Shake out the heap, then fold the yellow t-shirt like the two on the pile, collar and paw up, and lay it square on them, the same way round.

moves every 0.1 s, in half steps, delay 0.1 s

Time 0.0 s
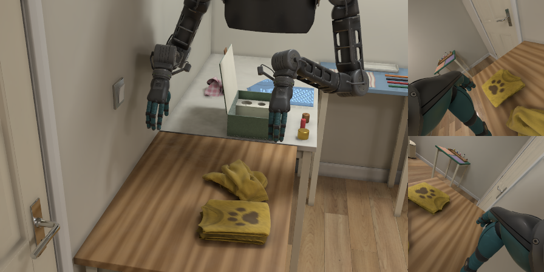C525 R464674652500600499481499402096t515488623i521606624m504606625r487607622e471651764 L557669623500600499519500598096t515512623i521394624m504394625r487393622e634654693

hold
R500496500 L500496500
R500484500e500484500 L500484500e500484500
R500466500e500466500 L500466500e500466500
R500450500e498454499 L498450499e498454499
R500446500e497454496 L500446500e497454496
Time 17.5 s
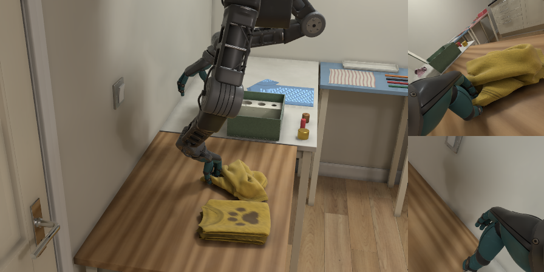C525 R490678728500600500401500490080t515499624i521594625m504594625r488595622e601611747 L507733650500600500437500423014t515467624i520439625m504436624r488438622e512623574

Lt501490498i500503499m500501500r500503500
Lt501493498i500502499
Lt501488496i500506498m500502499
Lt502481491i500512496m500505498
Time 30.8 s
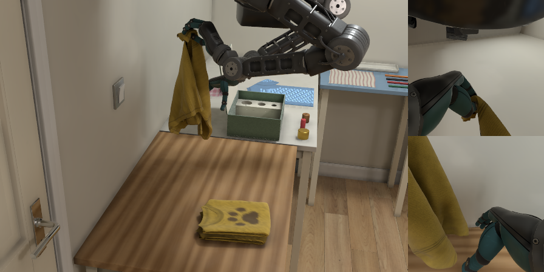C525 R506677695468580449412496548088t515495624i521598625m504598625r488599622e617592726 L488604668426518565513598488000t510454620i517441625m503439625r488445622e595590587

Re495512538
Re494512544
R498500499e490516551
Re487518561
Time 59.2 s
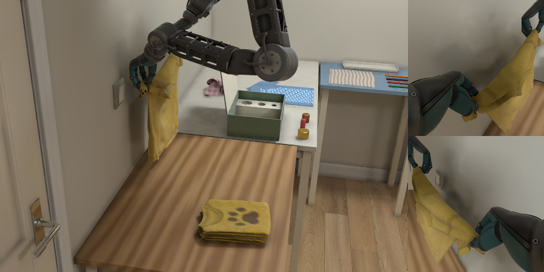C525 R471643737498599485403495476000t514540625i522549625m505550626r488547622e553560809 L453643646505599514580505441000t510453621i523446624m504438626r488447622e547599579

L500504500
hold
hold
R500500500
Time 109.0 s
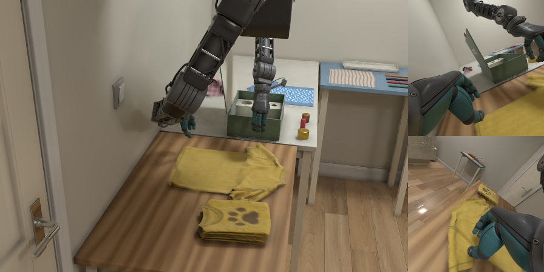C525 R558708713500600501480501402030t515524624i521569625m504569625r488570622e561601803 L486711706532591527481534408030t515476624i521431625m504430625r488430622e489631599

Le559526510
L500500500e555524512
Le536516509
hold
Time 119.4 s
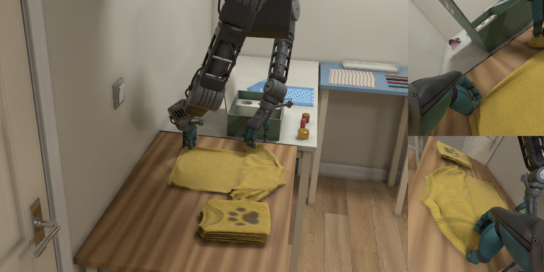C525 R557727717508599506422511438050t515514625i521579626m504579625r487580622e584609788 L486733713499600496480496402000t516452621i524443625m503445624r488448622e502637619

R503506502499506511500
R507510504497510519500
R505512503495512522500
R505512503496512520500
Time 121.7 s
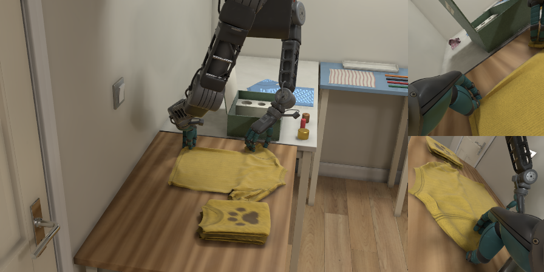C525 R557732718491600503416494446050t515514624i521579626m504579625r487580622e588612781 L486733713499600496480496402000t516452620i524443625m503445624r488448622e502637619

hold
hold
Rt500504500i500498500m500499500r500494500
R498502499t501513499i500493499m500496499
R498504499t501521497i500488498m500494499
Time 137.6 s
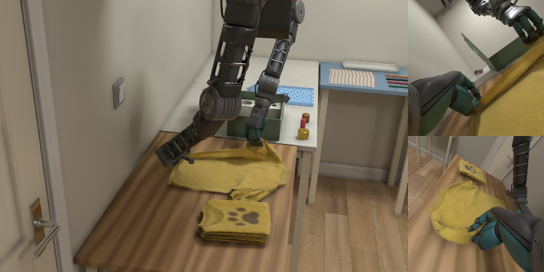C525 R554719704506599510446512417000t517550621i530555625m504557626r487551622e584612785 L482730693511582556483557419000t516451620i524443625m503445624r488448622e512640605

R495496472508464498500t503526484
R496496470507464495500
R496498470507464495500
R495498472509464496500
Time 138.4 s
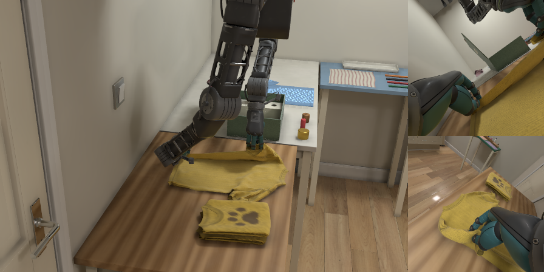C525 R552718693501597524493524403000t517551620i530555625m504557626r487551622e565624781 L482730693511582556483557419000t516451620i524443625m503445624r488448622e512640605

R496502470513466501500
R499504470513466501500
R496508470512466502500
R496508470514468503500
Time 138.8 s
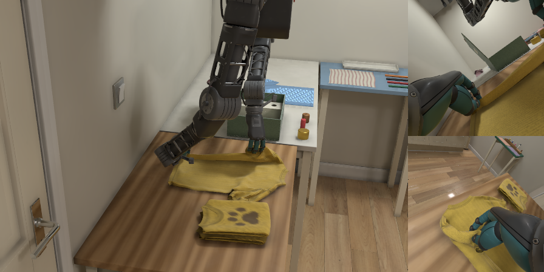C525 R551719688494594532515533407000t517551620i530555625m504557626r487551622e558631774 L482730693511582556483557419000t516451620i524443625m503445624r488448622e512640605

R496510470514468503500
R496510470512468502500
R497510476511472501500
R498506483508480502500
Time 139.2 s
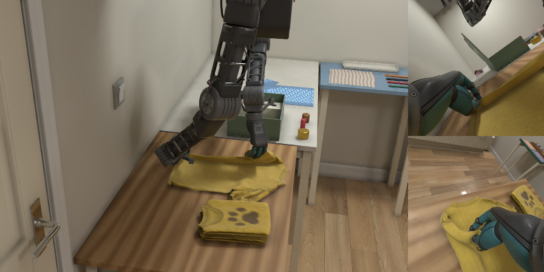C525 R549721682484591538535541416000t517551620i530555625m504557626r487551622e553636764 L482730693511582556483557419000t516451620i524443625m503445624r488448622e512640605

R500504491504490500500
R499502497502496501500
hold
hold
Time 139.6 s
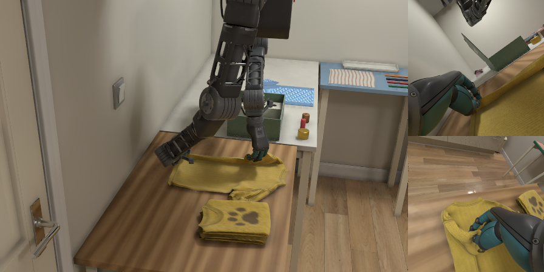C525 R549722681481590540540544420000t517551620i530555625m504557626r487551622e552637762 L482730693511582556483557419000t516451620i524443625m503445624r488448622e512640605

hold
R499500493502498501500
R499504486505496503500
R497508476507492504500
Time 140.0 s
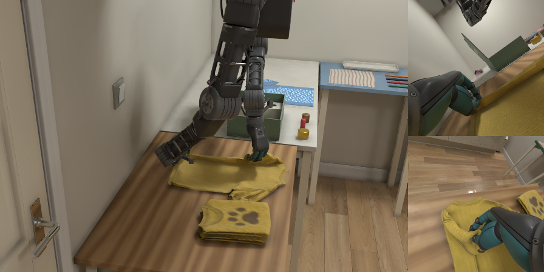C525 R549722680479589540541545421000t517551620i530555625m504557626r487551622e552637761 L482730694511582556483557419000t516451620i524443625m503445624r488448622e512640605

R498512471509490505500
R496514470510490506500
R496516470512490507500
R497520473514490508500
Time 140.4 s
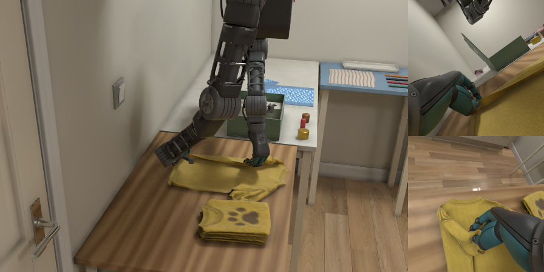C525 R548725674473585545544553427000t517551620i530555625m504557626r487551622e551640751 L482730693511582556483557419000t516451620i524443625m503445624r488448622e512640605

R497522476514490508500
R499520481510494506500
R498516487508496507500
hold
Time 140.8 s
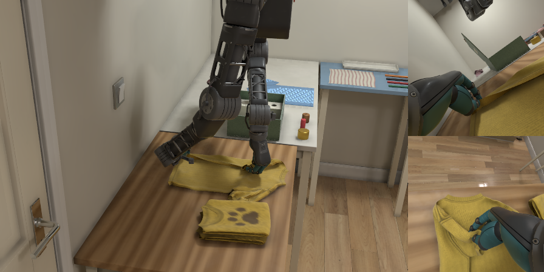C525 R547729670466579550545561434000t517551620i530555625m504557626r487551622e550641741 L482730693511582556483557419000t516451620i524443625m503445624r488448622e512640605

R501504498
hold
hold
hold
R499498497 L498500495
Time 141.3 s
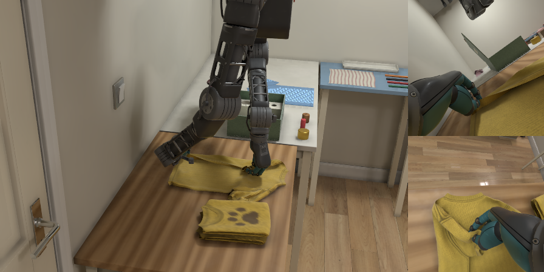C525 R547729670465579551544561435000t517551620i530555625m504557626r487551622e550641741 L482730693511582556483557419000t516451620i524443625m503445624r488448622e512640605

R498498495 L497498489
R498498492 L495498484
R498500492 L495498484
hold
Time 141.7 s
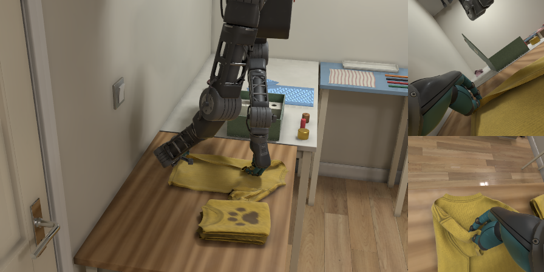C525 R547729669465579551544561435000t517551620i530555625m504557626r487551622e550641740 L481730691511582555483557419000t516451620i524443625m503445624r488448622e512640604

hold
L500500500
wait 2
Rt503521487i490485493m501488494r500501500 Lt503478487i496519491m501508496r500499500
Rt500505497i491493497m500496497r500506500 Lt501493496i496509496m501501499r500494500
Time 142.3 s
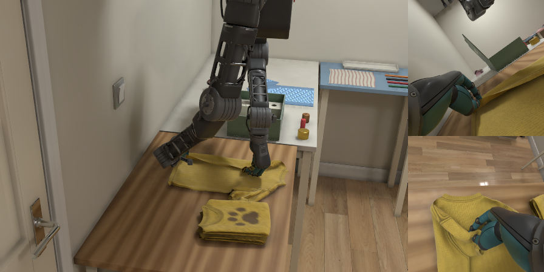C525 R547729669465579551544561435000t517551620i529555625m504557626r487551622e550641739 L481730690511582556483557419000t516451620i526444625m503445624r488448622e512640603

Rt499485503i492504500m500504499r500511500 Lt499512503i496497500m501493501r500489500
Rt500478504i496507500m500505499r500509499 Lt499520504i493491501m500491501r500489500
Rt503476505i498508500m501504499r500509500 Lt501522504i497491500m500492500r500492500
Rt502483503i498507500r500505500 Lt500514502i498494500m500496500
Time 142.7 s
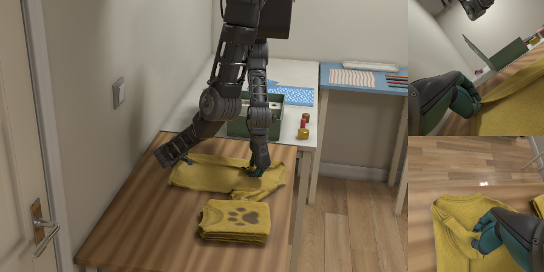C525 R547729669465579551544561435010t514537623i522561625m504562625r487561621e550641739 L481730690511582556483557419010t515464623i522439625m504438625r488438621e512640603

Rt500495501i499502500 Lt500504501i499498500
Rt500501500
hold
hold
R508496490496500495500 L500498488496500500500e497496480
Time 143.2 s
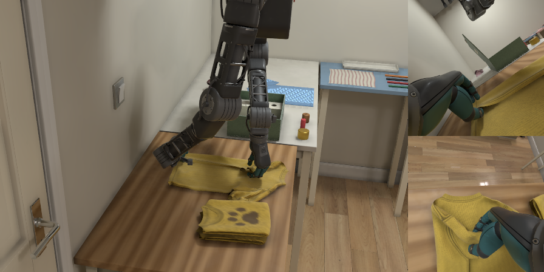C525 R547729669465579551545561435021t515529625i521564625m504565625r487565621e550641739 L481730690511582556483557419021t515471625i521436625m504435625r488435621e512640603

R516490479489500491500 L496496475490500501500e498494462
R519478469482500488500 L492490461483500502500e499490440
R520470468476502485500 L492482461477500504500e498486430
R516464470473504483500 L494474465475500504500e491478426
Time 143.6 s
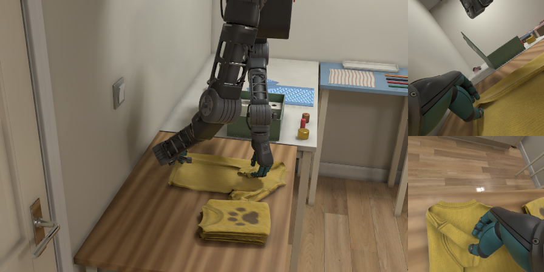C525 R550726664471585543548552430021t515529625i521564625m504565625r487565621e550641740 L480729685510587548483549415021t515471625i521436625m504435625r488435621e512639596

R511460472473504483500t500499500i500502500m500502500r500502500 L493468467474500506500i500499500r500499500
R500460470476504485500 L494468465477500505500
R493462467478504486500t500496500i500504500m500504500r500504500 L494468462479500504500t500502499i500498500m500498500r500498500
R489464462482504488500 L496470457480500503500
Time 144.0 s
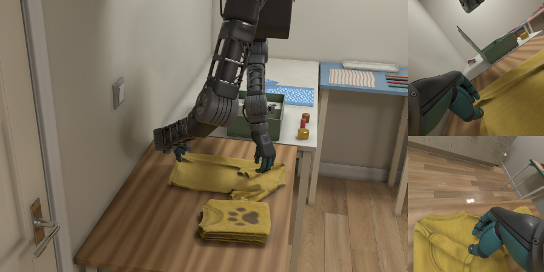C525 R552718656483595526551531420024t515528625i521566625m504567625r487567621e550641746 L478722676506595531481531407022t515471625i521435625m504435625r488434621e508632579

R488466457483504489500t500495500i500504500m500504500r500504500 L495470456480500503500t500503500i500498500m500497500r500498500
R484468450483506490500 L497470452480500503500
R482470446483506490500t500496500i500504500m500504500r500504500 L498470451482500504500t500502500i500498500m500498500r500498500
R479472443483504490500t500497500r500503500 L500472450482500504500t500501500r500498500
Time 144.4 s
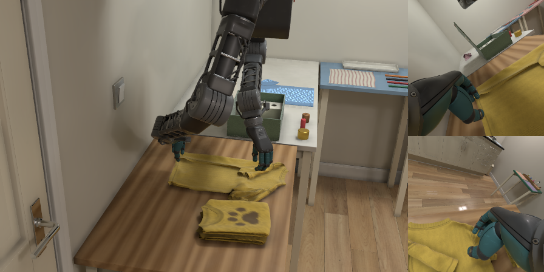C525 R550712648490598516550519415032t515523625i521570625m504571625r487571621e549641744 L477717667504598519481519404027t515474624i521433625m504432625r488432621e505627571

R477474442484504491500t500496500i500504500m500503500r500504500 L501472448482500504500t500501500i500498500m500499500r500498500
R478480449486504492500 L500476454485500503500
R485486462490502492500 L499482465488500500500t500501500
R490492481 L500492484493500501500
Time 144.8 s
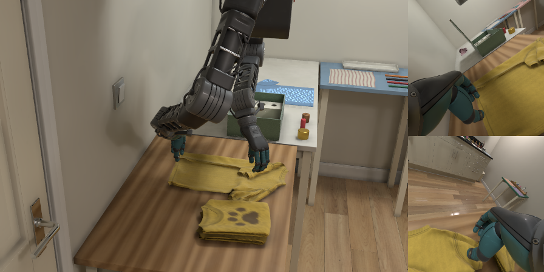C525 R546708636496600506548507413040t515519625i521574625m504574625r487575622e546641739 L477712657501600507481507402029t515475624i521431625m504431625r488430622e503620562

R495498493498500499500
hold
hold
hold
R496512491500496500500m500501500 L499508481500502500500
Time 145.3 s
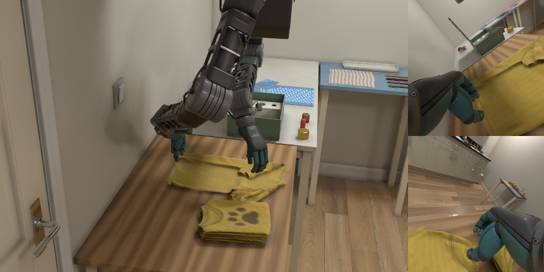C525 R545707634498600505548506413040t515519625i521575625m504574625r487575622e545641737 L477711656501600505481505402030t515476624i521431625m504431625r488430622e503619561

R491526479500492500500t500499500i500501500m500502500r500501500 L500520463503504499500
R486544467498486499500 L498536446503504499500
R487556465498482499500t500498500i500502500r500502500 L499548444503504499500
R488568477499486502500m500501500r500501500 L499558456501504498500
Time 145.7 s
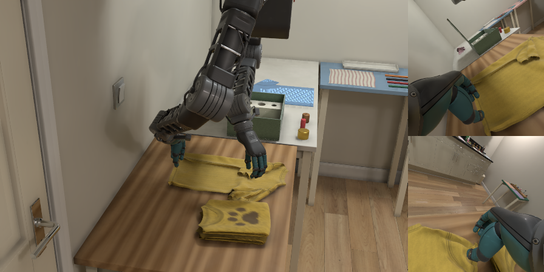C525 R543712631498600505553505415042t515519625i521575625m504576625r487576622e542641732 L477715650501600506479507403030t515476624i521431625m504431625r488430622e504618559

R493570484499490502500t500499500 L501562473500504500500
R498562495 L501556489
R499548497 L502544497
R498526499 L499524497
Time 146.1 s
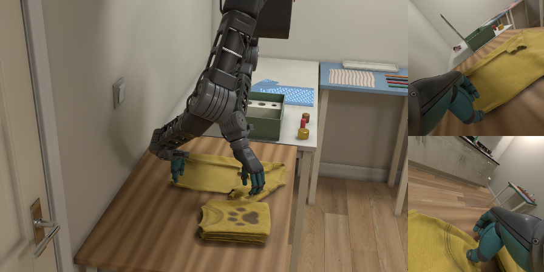C525 R541727627497600504559505420044t515517625i521577625m504576625r487577622e539640721 L477727643502600507476507403030t515476624i521431625m504431625r488430622e506622564

hold
R500500500
L500500500
hold
R500502500 L500502500
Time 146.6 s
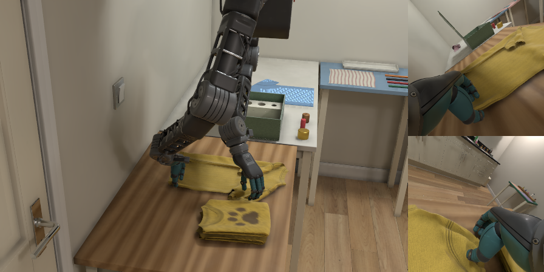C525 R541729627497600504559505420044t515517625i521577625m504576625r487577622e539640721 L477729643502600507476507403030t515476624i521431625m504431625r488430622e506623564

R500508500 L500506500
R500512500 L500510500
R500512500 L500512500
R501510498 L500512500
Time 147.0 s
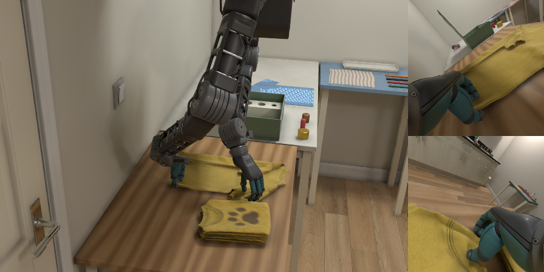C525 R541731627497600504559505420044t515517625i521577625m504576625r487577622e539640720 L477731643502600507476507403030t515476624i521431625m504431625r488430622e506623565

R501512498501498498500 L500512500
R503512499 L502512501
R500500500500500500500 L500500500
hold
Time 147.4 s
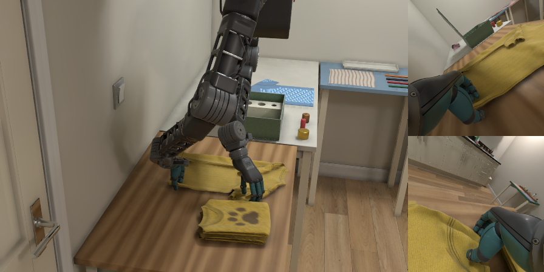C525 R541733627497600504560505420044t515517625i521577625m504576625r487577622e538639718 L477732643502600506476507403030t515475624i521431625m504431625r488430622e506624566

hold
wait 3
Rt500502500i500498500m500498500r500498500 Lt499498500i500502500m500501500r500501500
R499502502t500506499r500494500 L502502501t500496500r500505500
R499504502t501514497i499493499m500496499 L501504503t501489498i500505499m500503499
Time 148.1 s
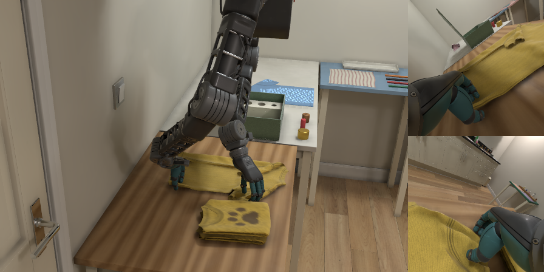C525 R541732627497600504559505420043t515518625i521576625m504576625r487576622e539640719 L477732643502600507476507403029t515475624i521431625m504431625r488431622e507624566

R498506503t501519496i499490499m500495499 L501506503t502482496i500509498m500505499r500505500
R499508502t501513498i500492499m500495499r500497500 Lt500501500i500499500m500500501r500498500
R500508500t500504500i500497500r500497500 Lt499508502m500498501
R501506498t500497501m500497500r500495500
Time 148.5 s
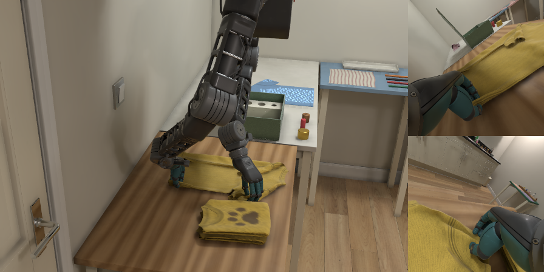C525 R541734628497600504559505420018t516535621i521566624m504570624r487570621e538639718 L477733644502600507476507403014t516465622i521436624m504435625r488434622e507625567

R500506500t499495502r500495500 L501504498t499509502i501497501m500497501
R500508500t500495502i500501501 L501506498t499509501
R500508500 Lt499510501m500499500
Rt500498501m500500501r500498500 Lt498510502i500501500
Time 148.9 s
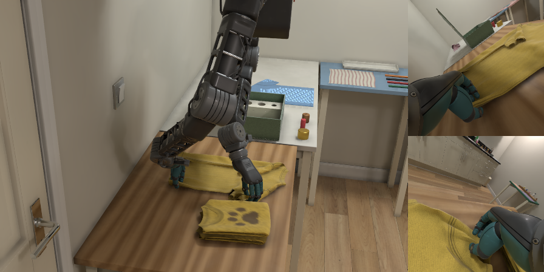C525 R541734627497600504560504420021t515530624i521565624m504567624r487565621e538639717 L477733644502600507476507403023t516470623i521432625m504432626r488432622e507625567

Rm500500501 Lt498511502
Rr500498500 Lt499508502i499502500m500502500r500501500
R498506503t500498500m500501501r500501500 Lt499501501i500502500m500501500r500505500
Rt500496500i500505501m500503501r500505500 Lt500494499i500505499m500503499
R497506505t500493500i500507501m500505501r500508500 L500504496t501487497i500509498m500505499r500505500
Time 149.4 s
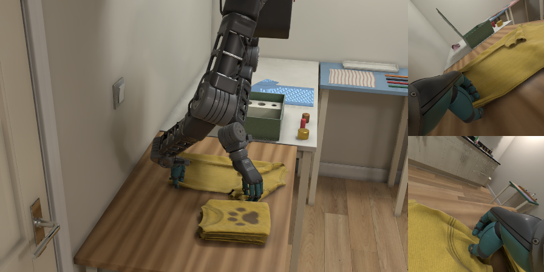C525 R541734627498600503560504420022t515529624i521565624m504567625r487564622e538639717 L477733644502600507476507403021t516469623i521434625m504433625r488435622e506625567

Rr500508500 Lt499505501i500499500m500501500r500497500
Rt500495500i500508501m500506501 Lt499508502m500499501r500496500
Ri501507501 L500502500t499510502i500493501m500496501
R502504501t500499500i501508501m499505501 L501506498t499509502i500495501m500497501
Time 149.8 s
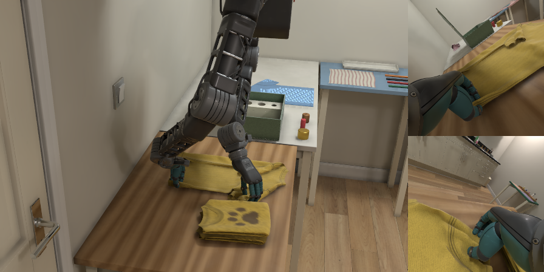C525 R541734627497600503560504420031t515523624i521568625m504569625r487572622e538639718 L477733644502600507476507403015t516466623i521436625m504436625r488434622e507625567

Rt500502500i501504501m499501501r500498500 Lt499506502i500499501m500500501r500501500
R501506503t500506499i500499500m500499500r500494500 Lt499501501i500502500m500501500r500506500
Rt501516497i500492499m500496499 L502504497t500495499i500506499m500503499
R500506504t502526492i499486497m500493498 L501504498t500488496i500510497m500505498r500505500
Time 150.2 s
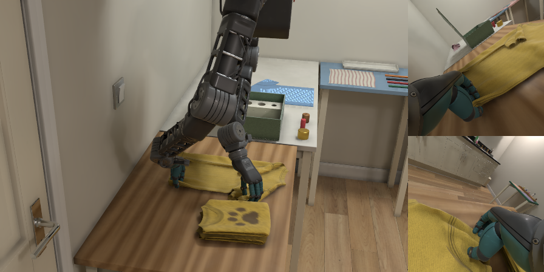C525 R541734627497600503559504420030t515525624i521570625m504571625r487569622e538639718 L477733644502600507476507403018t516467623i521434626m504434625r488436622e507625567

Rt504534486i499480494m500489497r500497500 L502504501t501486495i499510497m500506498
R499504506t503526488i499483494m500490497r500497500 L501504503t502482493i499511496m500506498
R498504503t502514494i500489496m501492499r500495500 L499502502t502483492i499510496m500506498r500501500
Rt501509497i500490497m500496500r500495500 L499502502t502487495i500509497m500504499r500502500
